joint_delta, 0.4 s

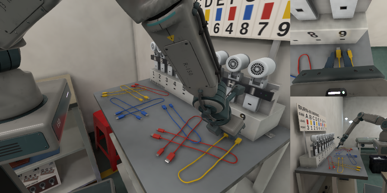R joints 45 64 29 94 11 0 -61, 674 -187 816, 56 13 -82, 23 -97 0, 26. Torso joints 583. Camera 310 -468 1173, 26 85 -46, 94 -32 -7

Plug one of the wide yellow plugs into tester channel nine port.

R494503494495501502502474
